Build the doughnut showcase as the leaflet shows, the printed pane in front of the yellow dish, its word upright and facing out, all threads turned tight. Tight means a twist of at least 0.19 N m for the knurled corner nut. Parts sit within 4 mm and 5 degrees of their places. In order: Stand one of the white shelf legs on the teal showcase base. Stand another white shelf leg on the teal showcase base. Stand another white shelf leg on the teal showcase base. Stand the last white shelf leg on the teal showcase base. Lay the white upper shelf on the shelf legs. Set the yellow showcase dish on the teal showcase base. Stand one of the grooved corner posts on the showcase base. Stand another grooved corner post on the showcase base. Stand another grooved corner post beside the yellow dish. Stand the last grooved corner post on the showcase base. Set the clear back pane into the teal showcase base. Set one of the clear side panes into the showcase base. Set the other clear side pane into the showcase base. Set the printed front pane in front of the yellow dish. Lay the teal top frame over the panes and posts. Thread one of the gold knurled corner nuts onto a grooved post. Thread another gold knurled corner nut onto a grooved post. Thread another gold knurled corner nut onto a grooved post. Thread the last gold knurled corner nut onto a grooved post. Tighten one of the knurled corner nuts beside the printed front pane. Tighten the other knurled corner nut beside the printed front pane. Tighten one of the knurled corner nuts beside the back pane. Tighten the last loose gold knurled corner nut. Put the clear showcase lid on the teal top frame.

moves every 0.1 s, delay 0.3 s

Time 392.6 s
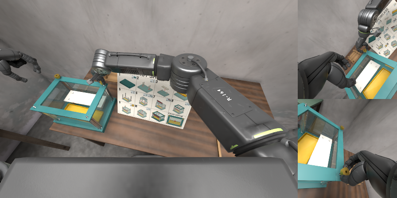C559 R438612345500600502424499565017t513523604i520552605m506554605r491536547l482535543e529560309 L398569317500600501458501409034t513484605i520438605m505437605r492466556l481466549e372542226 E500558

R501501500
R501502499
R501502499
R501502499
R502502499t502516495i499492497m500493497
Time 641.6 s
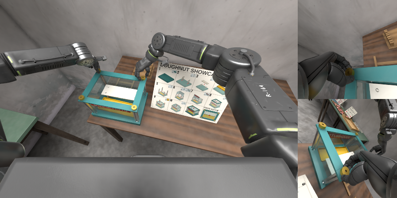C559 R492615355501600500404501473017t511525604i521555605m505553605r491534550l482533546e564558312 L426615369500600500534500406017t514476604i520446605m504446605r492466552l483467546e392546289 E500558

R501499499500538500500e515472498 L500499498500539499500
R501499499500542500500t505520493i498489496m500491496r500501499 L500499499500543499500r500499498l500499499
R500499498500543500500t505522492i497487496m500490496r500501499l500501499 L500499499500544500500
R500499498500544501500t506525490i497486495m500489495e488453499 L500499500501544500500
R501499497500544501500t506526490r500501499e487469500 L500499500501545500500
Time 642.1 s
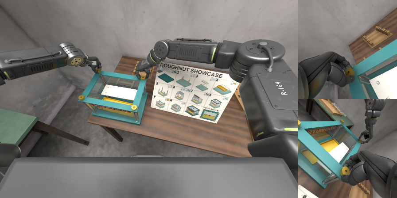C559 R492615355501600500402501519017t511524604i521555605m505553605r491535548l482534543e572552311 L426615369500600499488499401017t514476604i520446605m504446605r492466549l482467544e387546285 E500558

R501499497500544501500 L501499499501546499500
R500499498500544501500 L502499499500546499500t500476491r500499499l500499499
R500498499501545501500 L502499499500546499500
R500498499501545501500e482507505 L502499498500546499500e526515527
R499499499501545500500 L502498498500546499500
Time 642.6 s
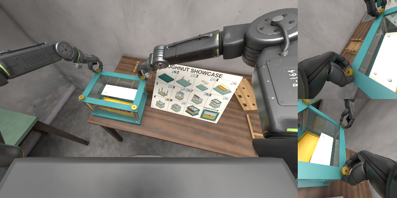C559 R492615355501600499430501572016t510525604i520555605m505553605r492536547l482535543e570536310 L426615369499600500432499427017t514476604i520446605m504446605r492465548l482466543e388550285 E500558

R499499499501545500500t509526490i498486495e467501505 L502498498501544499500
R499499499500545500500 L502498498501532499500
R500498499500543500500
R500498498500532499500e474504502
Rt511526489
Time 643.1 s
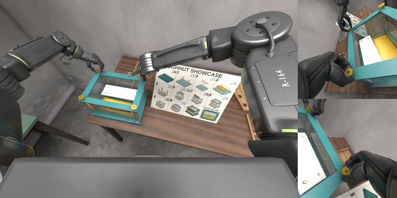C559 R492615355500600500485500599016t509525604i520554605m505553605r492536547l482535543e563538312 L426615369500600500402500481017t513476604i520446605m504446605r492465547l482465542e397556294 E500558

hold
L501498499500500501500
hold
hold
Rt512526489m499488495
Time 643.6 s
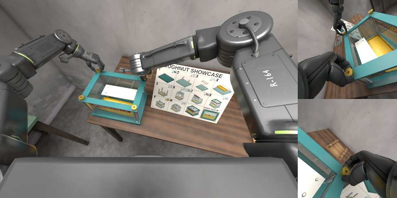C559 R492615355500600500518500598016t509525604i520554605m505553605r492536547l482535543e555538313 L426615369501600500400501491017t512476604i520447605m504446605r492465547l482465542e401557297 E500558

hold
hold
L500498498
Rt513526489i498486495
hold
hold
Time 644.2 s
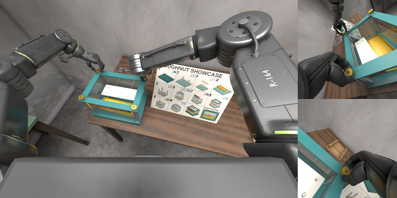C559 R492615355500600500519500598016t510525604i520554605m504552605r492536547l482535543e554538313 L426615369500600500400500491017t512476604i520447605m504446605r492465547l482465542e401557297 E500558

R500499499500500500500
hold
hold
hold
R500498499500499500500t507517494i498491497m501494497 L500498498500499500500t500485496i499507498m501508497
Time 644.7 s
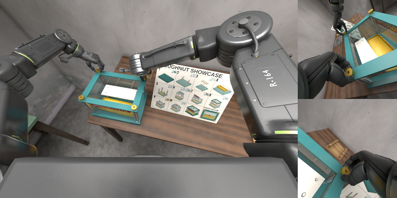C559 R492615355500600500518500598016t511525604i520554605m504552605r492536547l482535543e554538313 L426615369500600500400500491017t512476604i520447605m504446605r492465547l482465542e401557297 E500558

R499498499500495500500t501503500i500498500m500499500 L500498498500494500500t500497500i500501500m500501500
R499498499499477500500t500499500i500501500m500501500e520503499 L500498498500474501500t500501500i500499500m500499500
R499498499499458500500t500499500i500501500m499501500 L500498498500453501500t500501500i500498500m499499500
R500498498499444500500t501499500i500502500m500502500 L500499497500438501500t500501499i500498499m500498499
R501498498500440500500t501498500i500503500m500502500 L501498497501434500500t500502500i500498500m500498500e469476469
R502499499500442501500t501493499i500507500m501507499r500499502l500499502 L502498498502436499500t500507500i499494500m500493500r500500501l500501502
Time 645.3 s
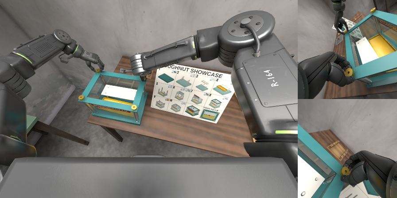C559 R492615355500600500511499599019t511522605i520555605m504553605r492536547l482535543e556538312 L426615369500600500401500483020t512478605i521445605m504445606r492465547l482465542e399557295 E500558

R502499500500446501500m501508499r500499503 L503498498502441498500i499493500m501493500r500501503
R502499500500449501500t501496500m501508500r500498506l501498505 L503499498502444498500t501504500i499494499l500502505
R502498501501451501500m501503500l500500503 L503498498502446499500i500498500m501499500r500501505l500500503
R501498501501451502500r500500503l500500502 L503498499502446500500i500501500r500501504l500500502
R501499501500448502500m500499500r500500502l500500501e505550501 L502497500502443500500r500500504l501500501
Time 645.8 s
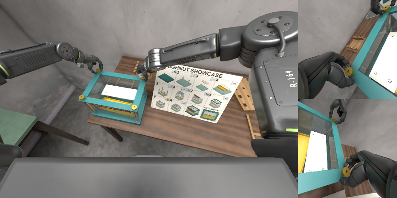C559 R492615355502600499436502577032t512517604i520561605m504561605r492535548l481534544e569537311 L425615369498600498450497414032t512483604i520438605m504438606r492465548l482466544e387548284 E500558

R501499500499443501500r500500502l500500501 L502498501502437500500r500500503l501501503
R501499499499437501500l500500501 L501498500502442501500l500500501
R500500498499434501500l500500501 L501499500501460501500l500500501
R500499497499442502500r500500501l501499502 Ll500500501
R499499496499461502500 L500499498500493501500
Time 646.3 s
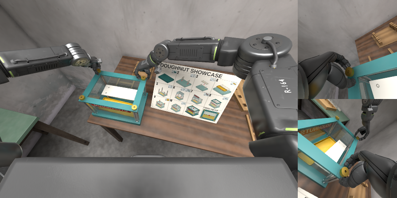C559 R492615356502600500401502517035t513516605i520563605m505563605r492534554l482533548e572550311 L426615369501600499525499403035t513484604i520437605m505437605r492466554l482467548e390545288 E500558

hold
hold
hold
hold
hold
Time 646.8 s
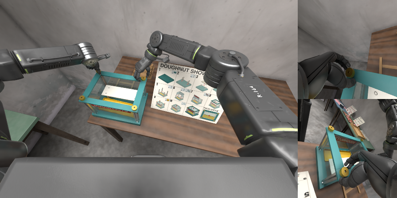C559 R492616355499600500413499451035t513516605i520563605m505563605r492534555l482533550e557560312 L426615369500600500557500418034t513484604i520437605m505437605r492466555l482467550e395546292 E500558

hold
R501499498 L500500499
L501500499
hold
hold
